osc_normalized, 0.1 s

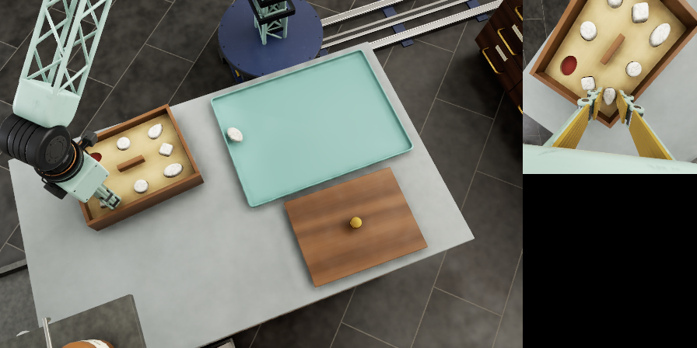R 778 -742 68, 0 0 -100, 82 58 0, 37. Camera 1200 -471 1083, -31 10 -94, 35 94 -2

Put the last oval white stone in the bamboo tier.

[-0.002, 0.013, 0.042, 0.000, 0.000, 0.000, 0.58]
